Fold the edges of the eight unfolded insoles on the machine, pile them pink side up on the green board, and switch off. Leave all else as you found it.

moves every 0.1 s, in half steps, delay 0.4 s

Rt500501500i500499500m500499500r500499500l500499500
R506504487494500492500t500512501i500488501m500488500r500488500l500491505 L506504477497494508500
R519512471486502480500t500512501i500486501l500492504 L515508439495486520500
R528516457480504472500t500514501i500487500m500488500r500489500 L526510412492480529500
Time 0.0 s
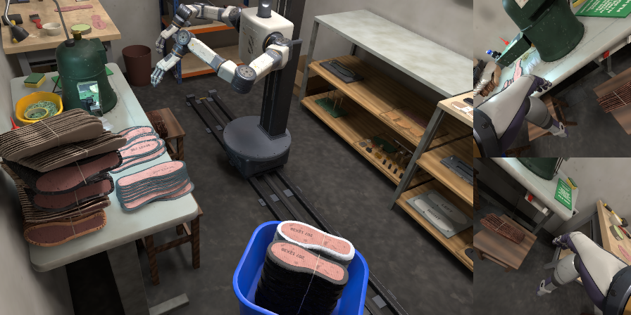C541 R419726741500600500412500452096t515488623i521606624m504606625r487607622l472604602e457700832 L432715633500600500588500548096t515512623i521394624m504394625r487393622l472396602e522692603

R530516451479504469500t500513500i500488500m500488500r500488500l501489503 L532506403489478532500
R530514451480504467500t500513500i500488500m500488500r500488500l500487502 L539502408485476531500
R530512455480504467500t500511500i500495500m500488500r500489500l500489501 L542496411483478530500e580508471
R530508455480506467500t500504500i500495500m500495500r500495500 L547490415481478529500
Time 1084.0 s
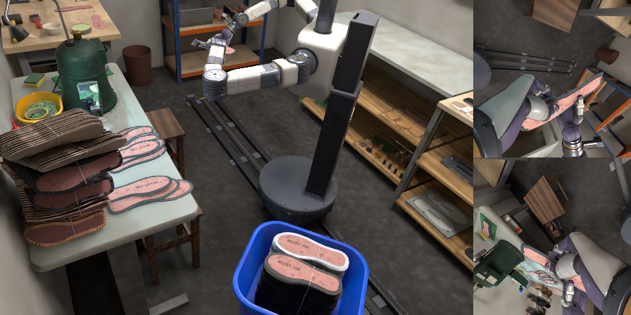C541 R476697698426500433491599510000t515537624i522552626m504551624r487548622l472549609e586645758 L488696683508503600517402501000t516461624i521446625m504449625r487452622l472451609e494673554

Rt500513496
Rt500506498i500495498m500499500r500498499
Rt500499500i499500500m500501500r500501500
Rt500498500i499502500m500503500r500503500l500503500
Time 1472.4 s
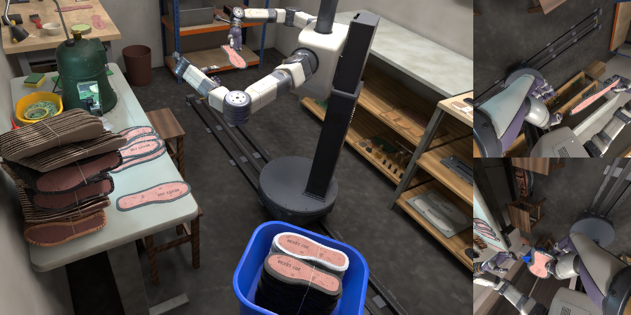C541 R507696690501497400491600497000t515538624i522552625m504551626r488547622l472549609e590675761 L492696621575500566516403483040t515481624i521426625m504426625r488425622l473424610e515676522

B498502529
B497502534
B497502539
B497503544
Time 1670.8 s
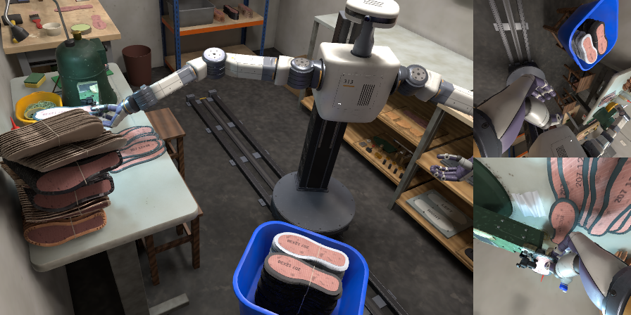C541 R381699537401490507490599495000t516538625i521551626m504553624r487548621l472549610e491666583 L689697484408501538506402517040t515481624i521426626m504426625r488425621l472424609e767682547

R513500498500512500500
hold
hold
hold
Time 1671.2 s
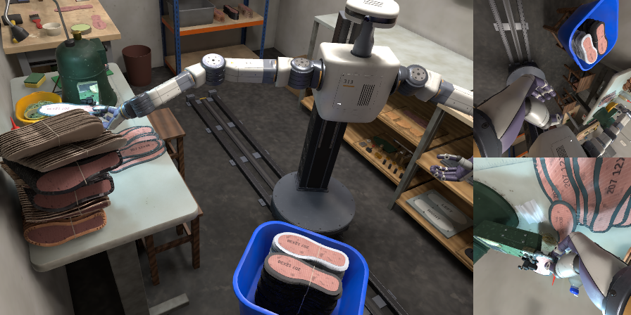C541 R383699537405490529488599498000t516538625i521551626m504553624r487548621l472549610e491667572 L689697484408501538506402517040t515481624i521426626m504426625r488425621l472424609e767682547

hold
hold
hold
hold
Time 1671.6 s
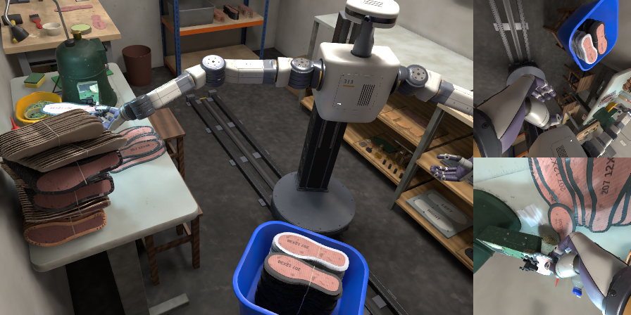C541 R385699537406489533488599498000t516538625i521552626m504553624r487548621l472549610e491667572 L689697484408501538506402517040t515481624i521426626m504426625r488425621l472424609e767682547

hold
hold
hold
hold
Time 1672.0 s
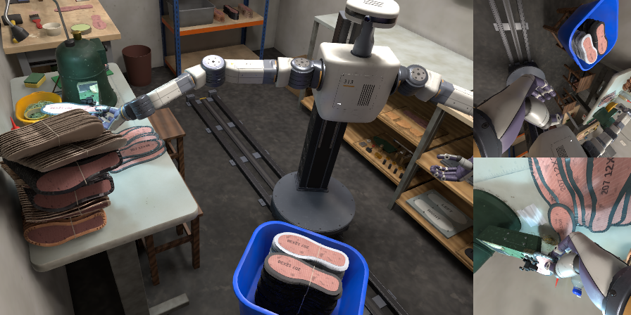C541 R385699537406489533488599498000t516538625i521552626m504553624r487548621l472549610e491667572 L689697484408501538506402517040t515481624i521426626m504426625r488425621l472424609e767682547

hold
hold
R498502499500502500500
hold
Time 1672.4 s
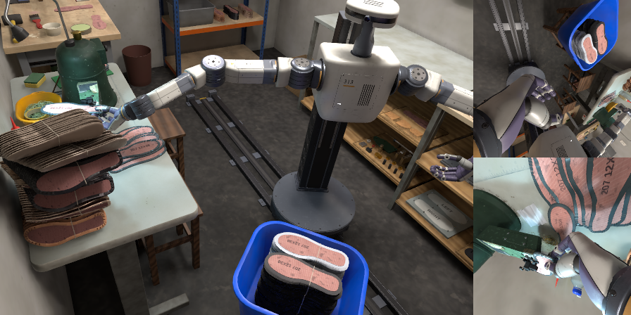C541 R385699537406489533488599498000t516538625i521552626m504553624r487548621l472549610e491667572 L689697484408501538506402517040t515481624i521426626m504426625r488425621l472424609e767682547

R498502499500504500500
hold
R506502500500504500500
R516500501
